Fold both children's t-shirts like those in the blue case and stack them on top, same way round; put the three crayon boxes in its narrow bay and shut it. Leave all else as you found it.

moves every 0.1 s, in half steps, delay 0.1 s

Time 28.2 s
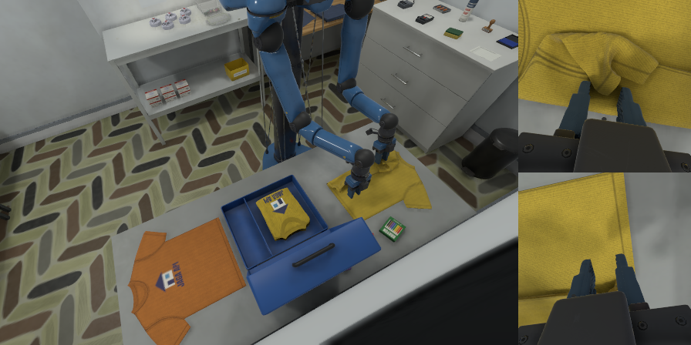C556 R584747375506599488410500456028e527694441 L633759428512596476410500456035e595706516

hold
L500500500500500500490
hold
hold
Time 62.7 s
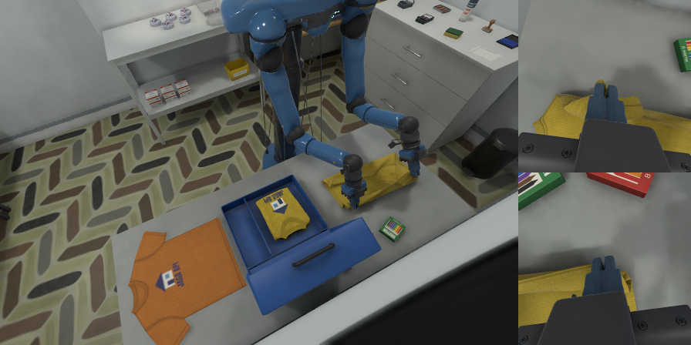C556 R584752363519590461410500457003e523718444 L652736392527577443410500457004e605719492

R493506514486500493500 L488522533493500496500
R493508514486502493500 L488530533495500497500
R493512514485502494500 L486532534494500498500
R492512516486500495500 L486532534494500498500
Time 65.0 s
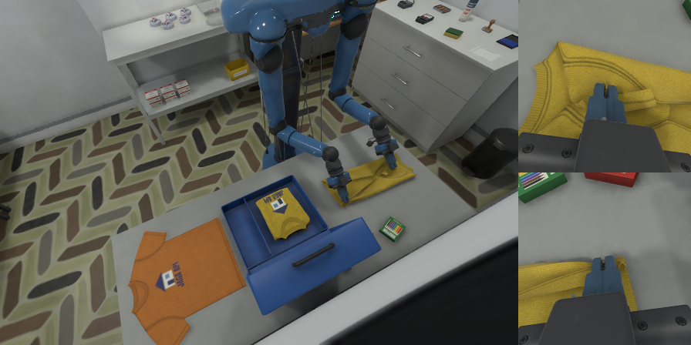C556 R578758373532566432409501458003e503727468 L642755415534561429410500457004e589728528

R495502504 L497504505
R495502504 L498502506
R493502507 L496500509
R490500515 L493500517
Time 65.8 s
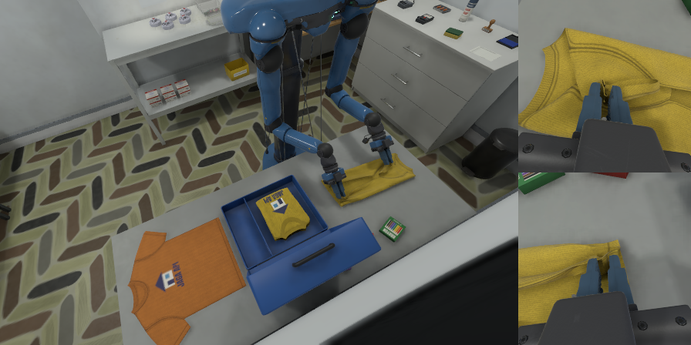C556 R572757380532564431409500458013e495728475 L639755423534561428410500457013e585727538

R484472535511500505517 L483482539511500505517
R488458533517500507500 L484468535515500506500
R488450528519500508500 L488456528519500508500
R492450519519500508500 L492454519519500511500
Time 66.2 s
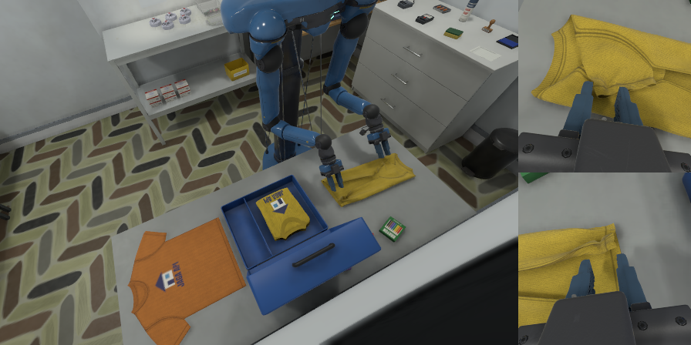C556 R569750387530572437409500458030e494728476 L635750430532568434410500457030e584727540

R495458511516500508500 L496458509516500508500
R497476505511500505500 L498474503509500504500
R499490502
L500498500502500501500
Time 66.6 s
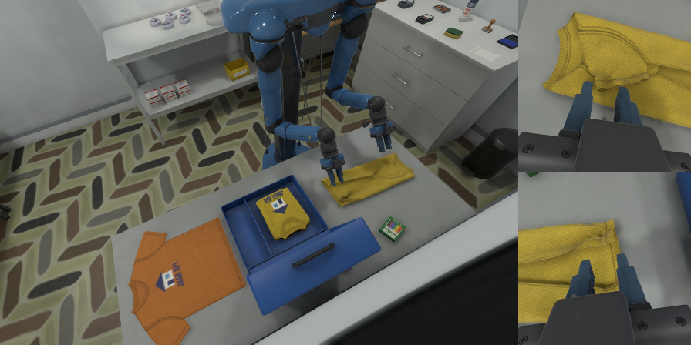C556 R568743389526579445409500458030e499728472 L634743432528575440410500457030e586727535

hold
hold
hold
R501490498e500488500 L500490500e499488502
R500474500e500472500 L500474500e499472502
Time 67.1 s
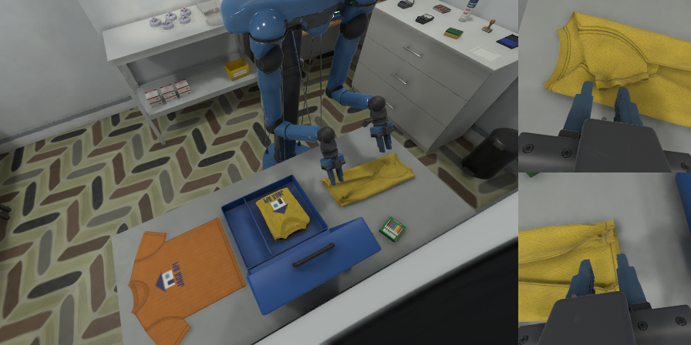C556 R568743389526579444409500458030e499727472 L634742432528576441410500457030e586727534

R500458500e500460500 L500458500e500460500
R499452502e501458498 L499452502e501458498
R500450500e502458497 L500452500e501460498
R500458500e500460500 L500458500e500460500
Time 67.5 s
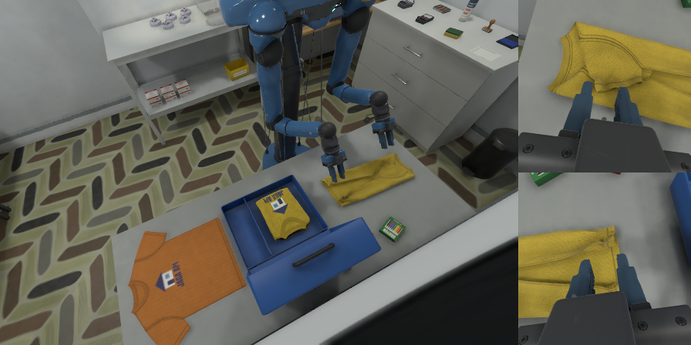C556 R568735389526579444409500458030e499720472 L634734433528576441410500457030e586720534

R500472500e498462503 L500472500e497462505
hold
hold
hold
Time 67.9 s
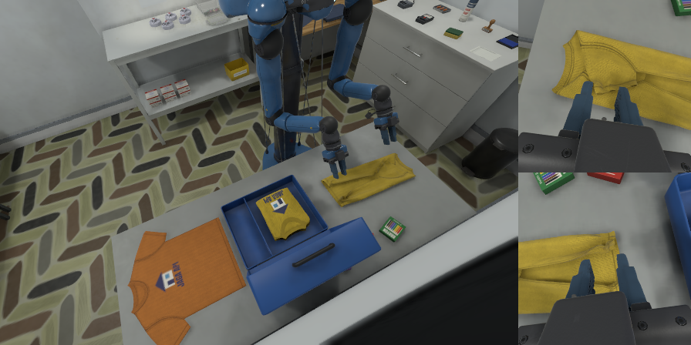C556 R568729389526579444409501458030e499713472 L634728432528576441410500457030e586713535

hold
hold
R498502506 L492500483504500501500
R495506511 L481502463508500503500
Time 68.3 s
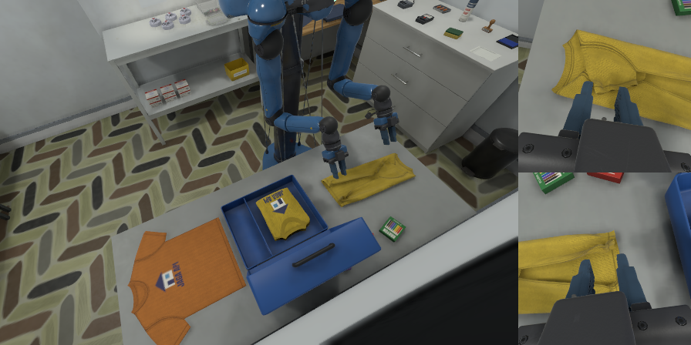C556 R568729389526579444409500458030e499713472 L634728432528576441410500457030e586713535

R490510518 L472504442511500505500
R488514521 L465508428514502507503
R487518523 L458512423516502508500
R487520523502500501500 L454514425517502507500
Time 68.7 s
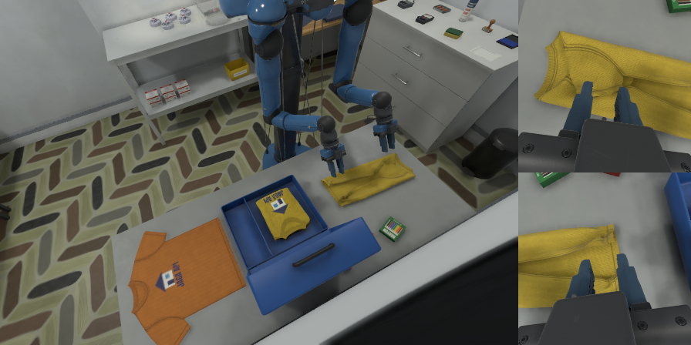C556 R567731392526579444409500458030e496713475 L629730421525581447409500458030e591713522

R488518521 L452516429517502507500
R488520521500500500503 L448516431516500508500
R491522520 L442518436518500510500
R490524518 L438520441516502508500
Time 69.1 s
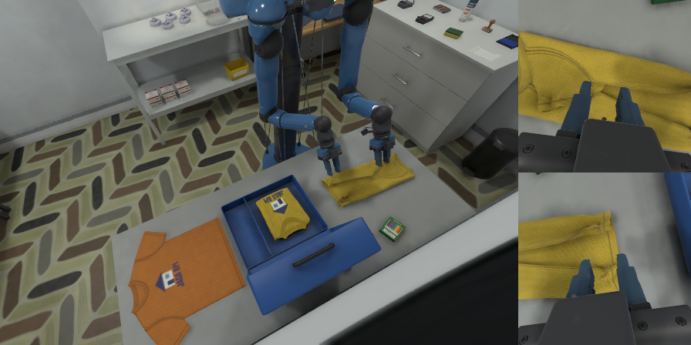C556 R564735397526579445409500458030e491713479 L618733404520589458409500458033e594710502

R492524516502500501500 L436522445513502506500
R493526514 L432526447509502504500
R495528511 L433528450508500503500
R496530509 L434530451507500504500
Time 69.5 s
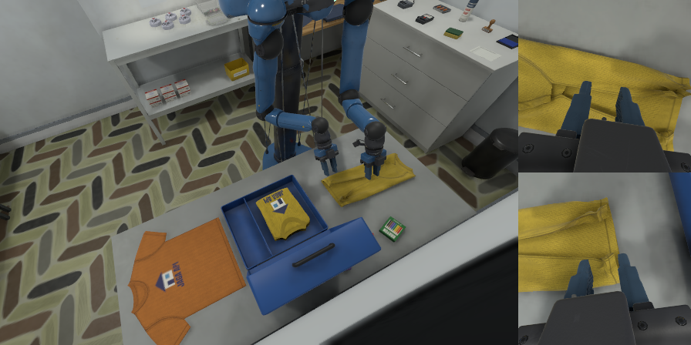C556 R562742401525580445409500458033e486712483 L602740390515594469409501459033e590703485

R498530506500502500500 L433534452507500504500
R501530503 L431538456505500503500
R503530499 L432540458505500503500
R504528498 L435538461505500503500
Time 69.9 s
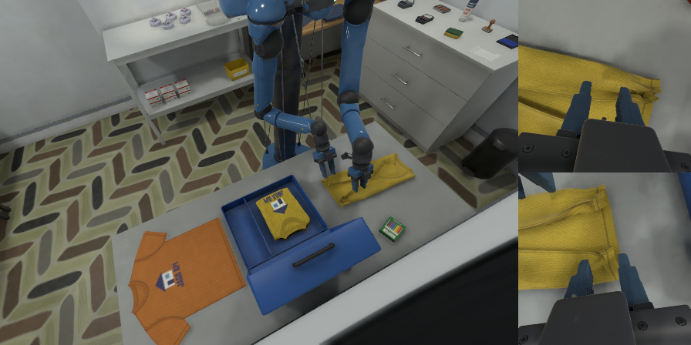C556 R562748402525580445409500459033e485712483 L589747381513595473409501459033e587697476

R505522496 L445530470503502502500
R505516496 L460522480503502502500
R503508499 L480512491
hold
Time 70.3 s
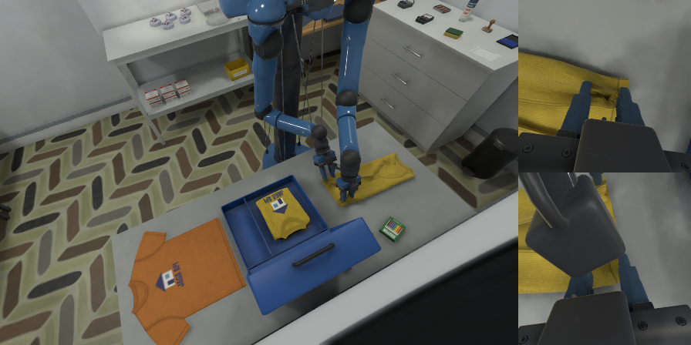C556 R563753401525580445409500459033e485712483 L577754374511597477409501459033e581689466

hold
hold
R501506498 L500506500
R501512498 L499514497
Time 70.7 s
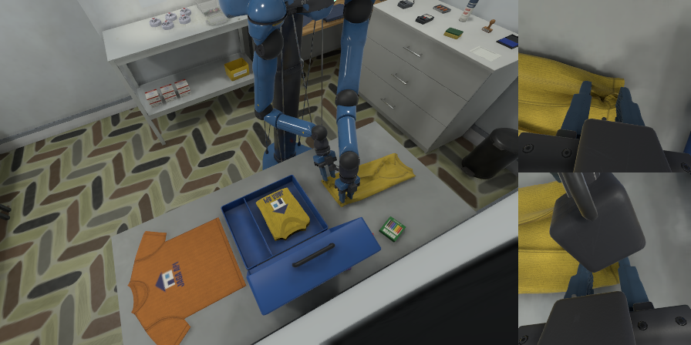C556 R563753401525580445409500459033e485712483 L577754373511597477409500459033e581689466

R501518496502500501500 L501520496
R501522496 L501524498499498502500
R502520497 L503522499
R501514498 L503514499
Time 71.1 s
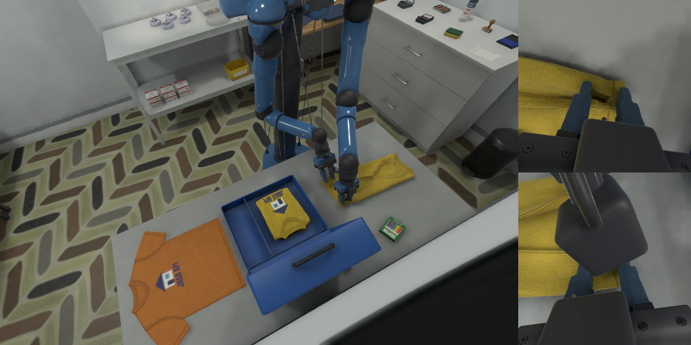C556 R563757401525580446409500459033e486713482 L577759373511597476409500459033e581688465

R501508498 L500506500
R500502500
hold
hold
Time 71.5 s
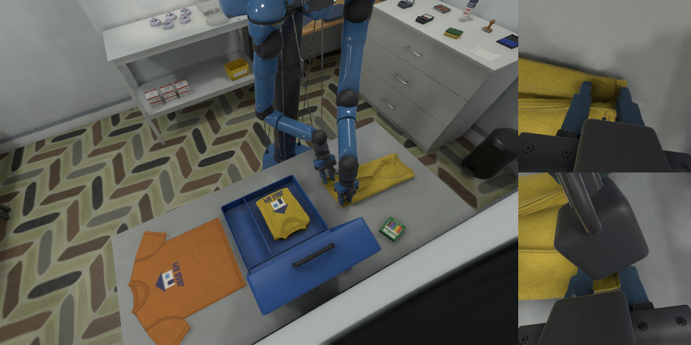C556 R563759400524580445409500459033e486713482 L577760373510597476409499458033e581687464

hold
R500502500 L500502500
R501504498 L500504500
R501506498 L500504500
R498508499
R498508499 L499504502
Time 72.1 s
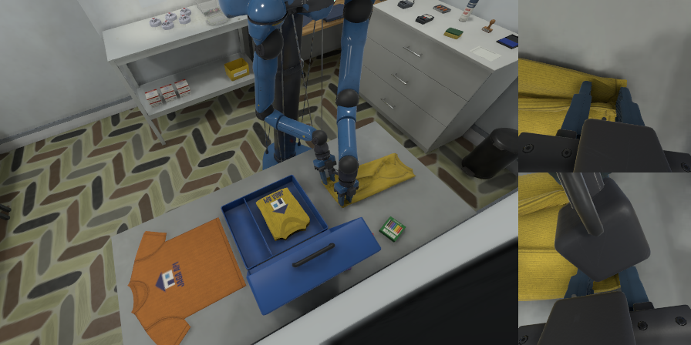C556 R563760400525580445409500459033e487713482 L577761373510597476409499458033e581687464

R501508498
hold
R498508499 L500506500
hold
L502506501
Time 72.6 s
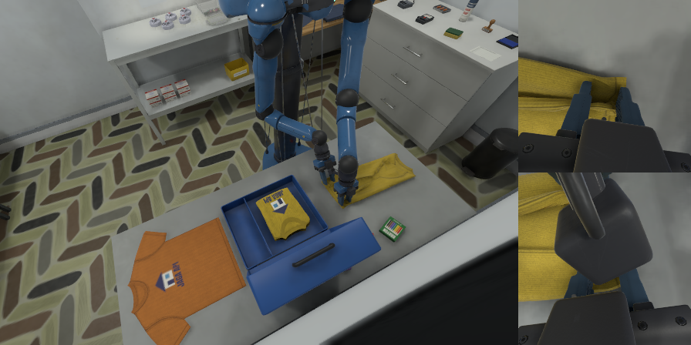C556 R563760400525580445409500459033e487713482 L577761373510596476409499458033e581687464

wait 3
R500508500502500501494 L502508501501500498494
R503508499
R504508501502500501490 L505506503502500501490
R504508501 L507508504
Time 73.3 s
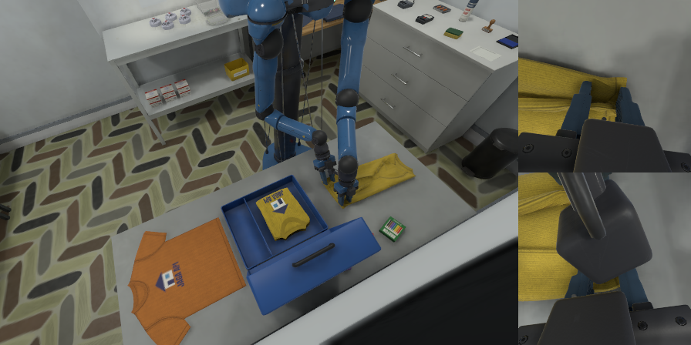C556 R564760400525580445409500459028e487713482 L577761373511596476409500459033e581687464

R504510501500500500490 L508508503501500498490
R505508503500500500490 L508508503
R505508503502500501493 L508508506501500498492
R508508503502500501493 L511508505502500501492
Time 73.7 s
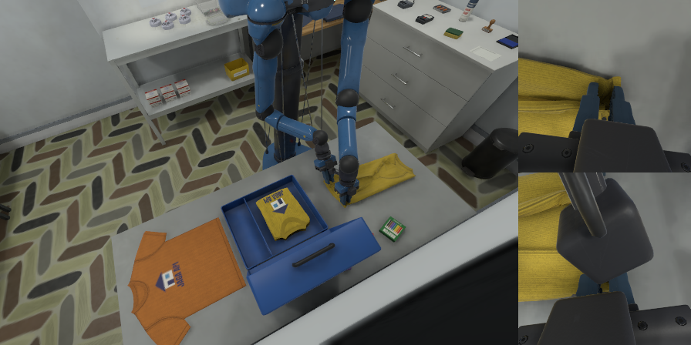C556 R565760400525579445409500459014e487713482 L578761373510596476409499459017e582688465

R508508503 L511508505
R506508502 L509508504501500498500
L505510503
L502508504501500498495
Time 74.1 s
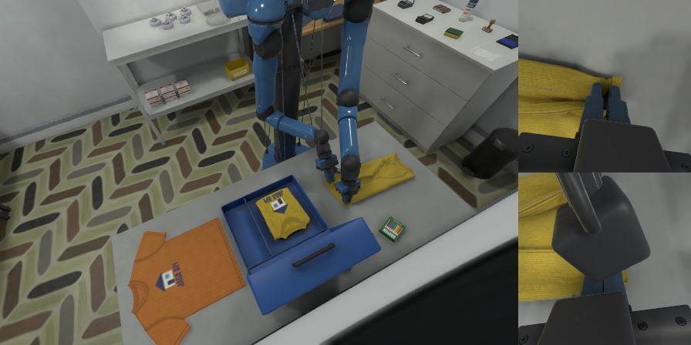C556 R566760401524580445409500459006e487713481 L579761374510596476409499458009e582689466

L503508502501500498495
L502508501
hold
hold
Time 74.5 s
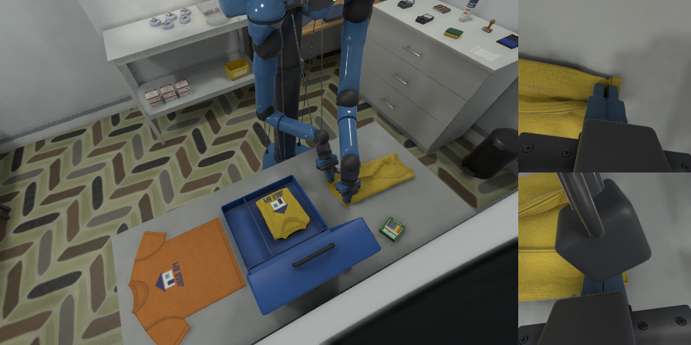C556 R566760401525580445409500459006e487713481 L580761374511596476409500458004e582689466

hold
hold
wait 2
R509498504503500499500 L509500504499502504500
R520488506504500498500 L519490508499502509500
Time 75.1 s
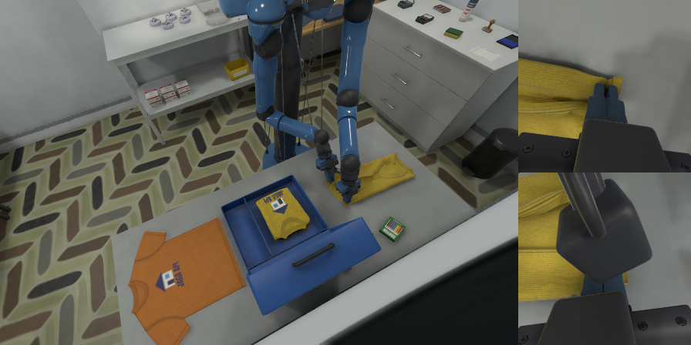C556 R567760401525580445409500459006e488713481 L580761374510596475409499459004e583690467

R532474510503498495495 L531476511498500511490
R540462515503498495500 L539462514497500512500
R541458518503500495500 L541458518495500514500
R542456516504500493500 L539458517494500515500
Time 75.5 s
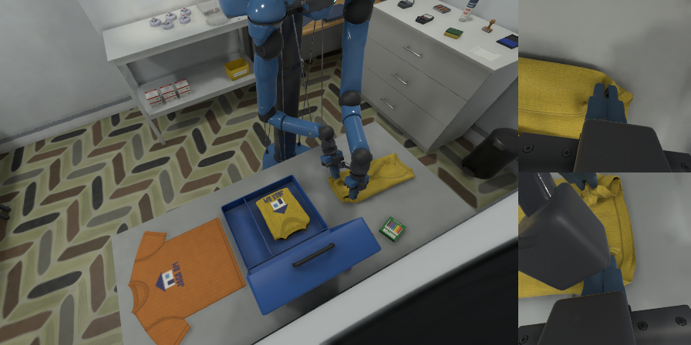C556 R575753404528580447409504459004e491713478 L588754377501596473409489459003e589695473

R540458515504500493500 L539460514494500515500
R541458514504500493500 L541460514495500514500
R543460515504500493500 L541462514495500514500
R542458516503500492500 L541460514495500514500
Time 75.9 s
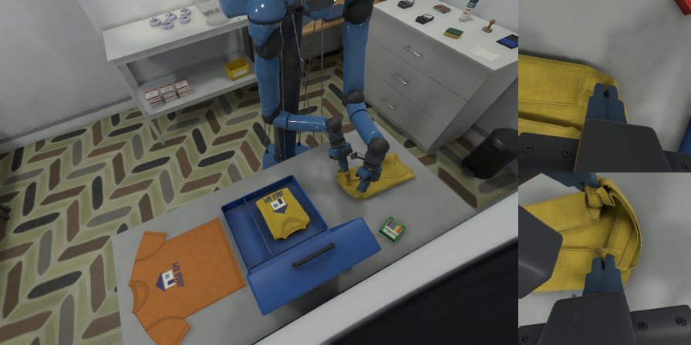C556 R582745407531581450409510459003e495713475 L596746380491595469411479460003e593698477

R539458517503500492500 L540460515495500514500
R540458515504500493500 L539460517494500515500
R540458515504498493500 L539460514494500515500
R541458514504498493500 L541458514495500514500
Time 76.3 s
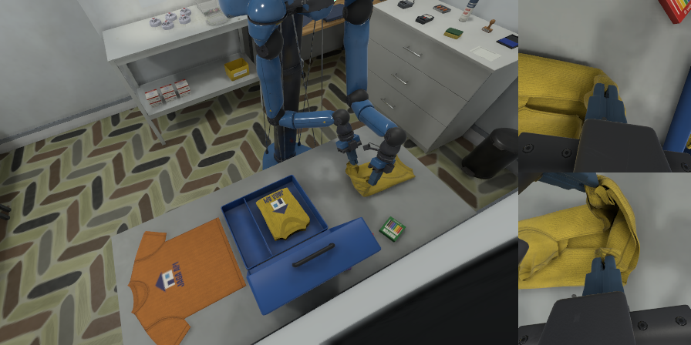C556 R592735411535580452410515459003e501713472 L605737384481592465414467461003e599700480

R543460515504500493500 L541458514495500514500
R542460516503500495500 L540460515495500514500
R540462515503500495500 L540464515494500515500
R538468516503500492500 L537468513494500513500
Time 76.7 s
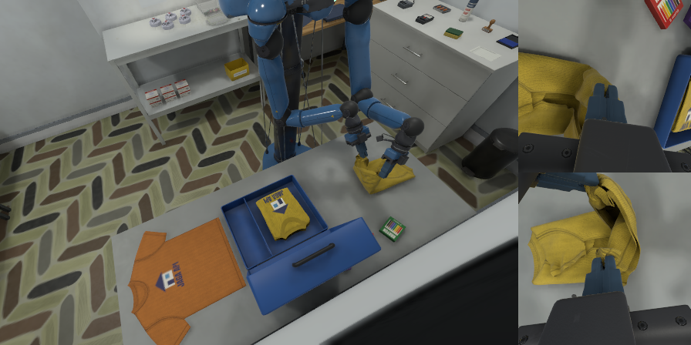C556 R601726414539580454411520460003e509712469 L614728387471588462418457463003e605700482

R522482510 L522482507497500508500
L506494502
hold
R498500499 L497500501
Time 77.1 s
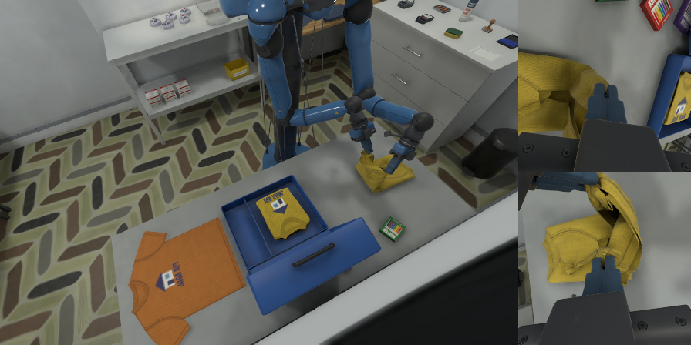C556 R605723416541579455411523460003e513711468 L618725388467585460420452464003e608699482

hold
hold
hold
L500500500
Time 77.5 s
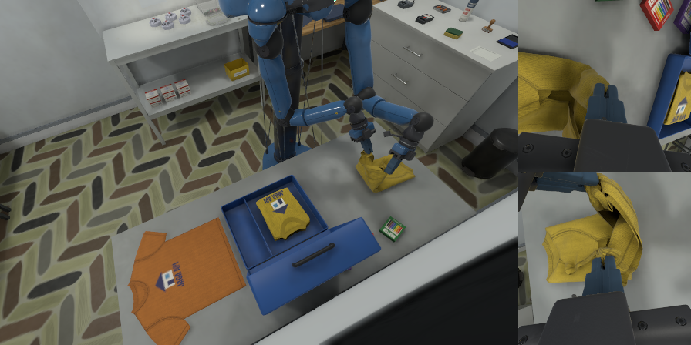C556 R605723416541579455411523460003e513711468 L618725389467585460420452464003e608699482

hold
hold
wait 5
R509502504502500501500 L508500503499500502500
R518504510 L517502507499502504500
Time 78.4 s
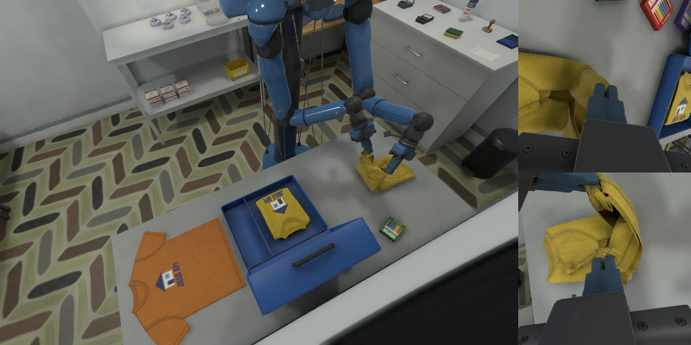C556 R605723416541579455411523460003e513711468 L618725388467585460420452464003e608699482

R527506514503500499500 L529504510500502507500
R534510518 L537506513499502509500
R537514520504498501500 L539510514499502509500
R538518519506498499500 L539514514502502508500
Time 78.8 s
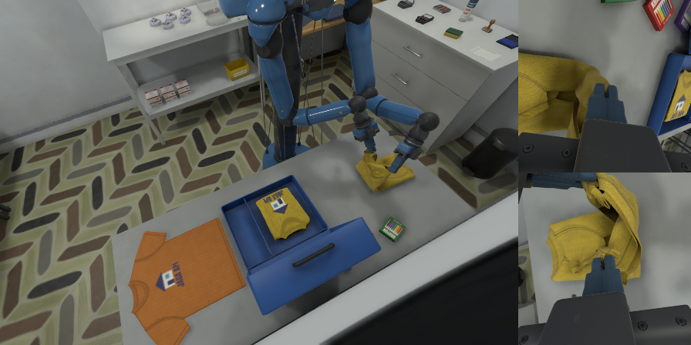C556 R610725419541580456411524460003e517710468 L623725390462583460422448465003e611699483

R536526517507500500500 L539522514501502506500
R535532516506498502500 L539530514501502506500
R536534515506498502500 L536534515501502506500
R538534516506498502500 L539536514501504506500
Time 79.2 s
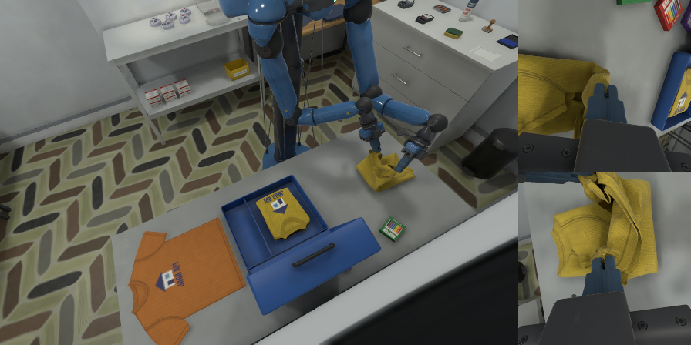C556 R618731423540583461411524461003e522709467 L632731394457581461425444466003e616698484

R538534516509498501500 L539536514501504506500
R536534515509498501500 L538536516501502506500
R536534515506500502500 L538536516502502504500
R536534515506500502500 L539536514502504504500
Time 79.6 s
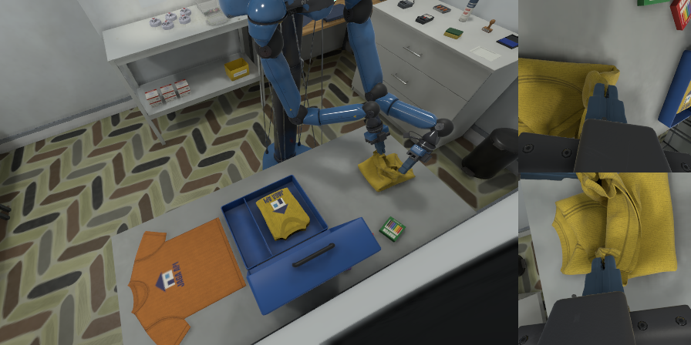C556 R627738426539585466412525461003e528707466 L640739397452580463426441467003e621696484

R536534517508498503500 L537536513501504506500
R535536516509498501500 L539536514501502506500
R536534515507498500500 L539534514501502506500
R536532515506498502500 L537534513501504506500
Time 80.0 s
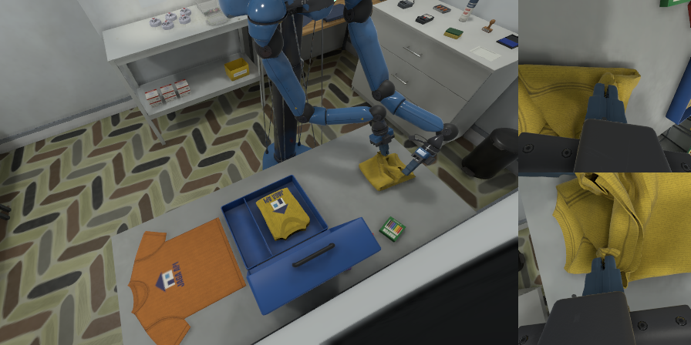C556 R636748430538588471411526462003e537703465 L650748401448578465428438469003e630689481

R528526512506498502500 L529528510502502504500
R520518509 L520518509
R508510506503500499500 L510510507502502501500
R501502503
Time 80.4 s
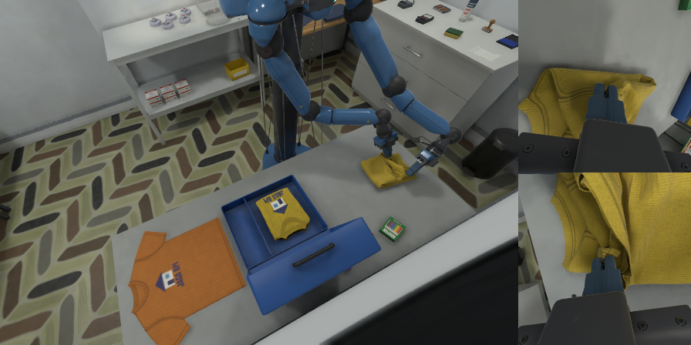C556 R641753432537589474411526462003e541700465 L655753403445576466430436469003e636684478

hold
hold
hold
hold
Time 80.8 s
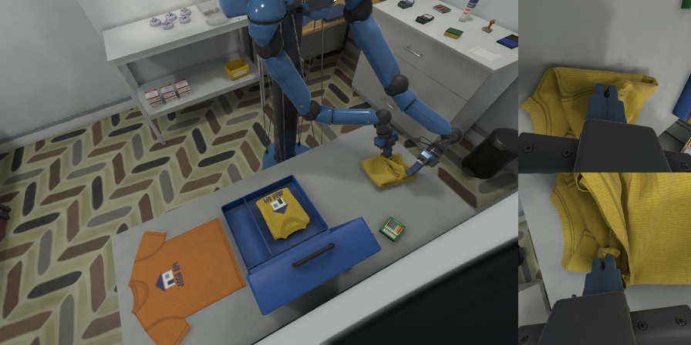C556 R641753432537589475411526462003e542700465 L656754403444576467430436469003e637682477

hold
hold
L500498500
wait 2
R502502501 L502504501498498499500
R506506502500500500511 L505508503497496498511
R508508503 L505508503494496498500
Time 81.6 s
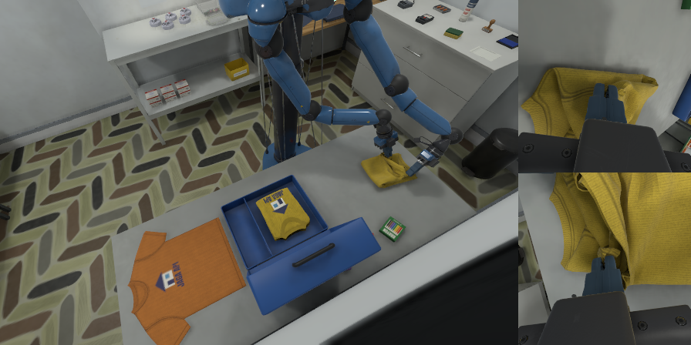C556 R642753433537589475411526462003e542700465 L656754403445577466430436469003e636683478

R508508503 L505506503494496498500
R508506503 L507506504494494498500
R509504504 L509504504492494497500
R513506506 L514504507492492497500
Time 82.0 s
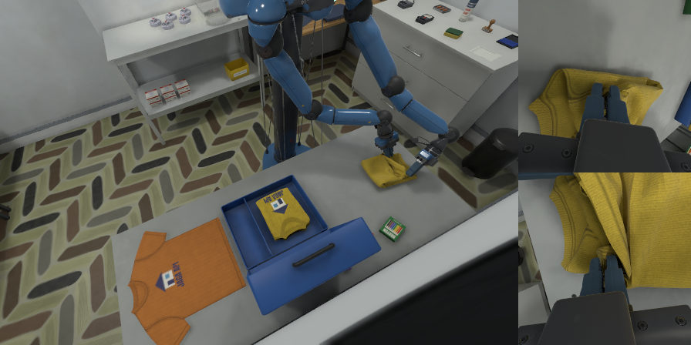C556 R644755433537589475411526462014e544699465 L658756404448576460430436469014e635687482

R520504509 L521504512491492496500
R528502512 L526504515491492496500
R533502512 L530502516491492496500
R534500514 L532500517492492497500
